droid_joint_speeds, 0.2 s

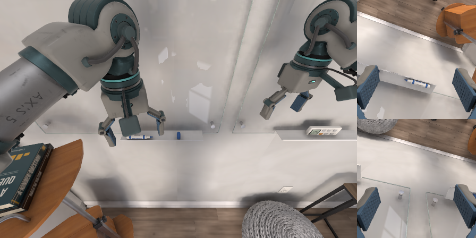R joints 6 145 22 74 -36 115 -171, 357 -403 1330, 0 0 -100, 0 100 0, 96. L joints 164 2 -119 59 -21 110 -128, 384 -13 1334, 0 0 -100, 0 100 0, 96. Torso joints 277. Base. Camera 140 -37 1591, 71 -22 -66, -30 -95 0

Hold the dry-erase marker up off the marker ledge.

[0.00, -0.02, -0.01, -0.01, -0.01, 0.00, -0.02, 0.00, -0.01, -0.03, 0.00, -0.03, 0.00, 0.01, 0.00, 0.00, 0.000, 0.000, 0.002, 0.00]
